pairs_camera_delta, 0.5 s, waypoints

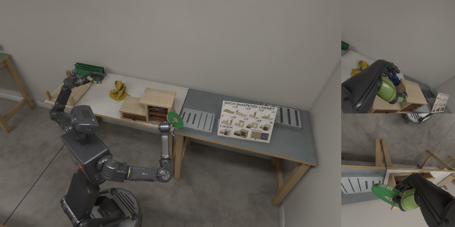R 11 70 1706, 48 -44 76, -55 53 65, 7, tips 15 33 124, 24 55 125, 5 55 125, -10 43 56, -22 42 51. L -517 -257 1739, 96 21 18, -3 72 -69, 60, tips 15 -10 124, 21 -85 126, 4 -84 126, -13 -85 122, -28 -87 109. Base. Camera 1528, 1 -70 -71

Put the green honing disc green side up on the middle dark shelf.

R: position x=-140 y=+20 z=+121 rotation rx=-3.1 ry=+3.9 rz=-34.4 grip=-7 thumb thumb_x=+2 thumb_y=+20 thumb_z=-7 index index_x=-3 index_y=-11 index_z=-4 middle middle_x=+0 middle_y=-11 middle_z=-6 ring ring_x=+0 ring_y=+0 ring_z=+0 little little_x=+0 little_y=+0 little_z=+0 | L: position x=+0 y=+0 z=+0 grip=+1 thumb thumb_x=+0 thumb_y=+0 thumb_z=+0 middle middle_x=+0 middle_y=-1 middle_z=+0 ring ring_x=+0 ring_y=+0 ring_z=+0 little little_x=+0 little_y=+0 little_z=+0 | base forward=+0 left=+0 turn_left=+0.0
